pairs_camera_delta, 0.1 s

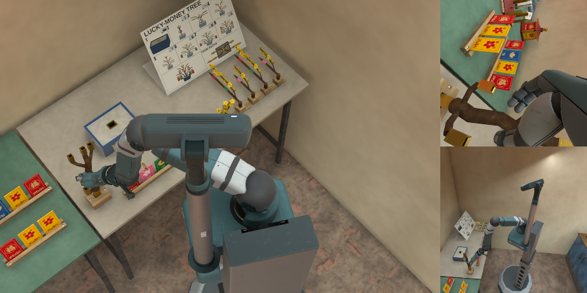R -444 101 2183, -20 -18 96, -95 27 -15, 42, tips 15 18 124, 21 75 125, 4 76 125. Base. Camera 2172, -1 -48 -88

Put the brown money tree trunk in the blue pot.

position x=-12 y=+3 z=+9 rotation rx=-1.0 ry=-0.2 rz=+0.7 grip=+1 thumb thumb_x=+0 thumb_y=+0 thumb_z=+0 index index_x=+1 index_y=+1 index_z=+0 middle middle_x=+0 middle_y=+0 middle_z=+0 | base forward=+0 left=+0 turn_left=+0.0
